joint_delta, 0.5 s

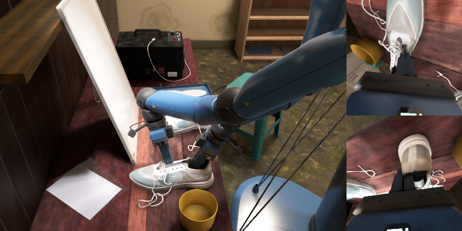R joints -44 -7 97 -15 -70 40, 394 15 57, 42 6 -91, -12 99 1, 8. L joints -24 35 42 -4 -103 -142, 487 48 77, -37 24 -90, 17 -93 -33, 1. Torso joints 497. Base. Camera 293 772 825, 19 -78 -60, -97 -25 1

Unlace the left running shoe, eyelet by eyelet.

R502500495501505499492 L532386786493412458499 B500500500
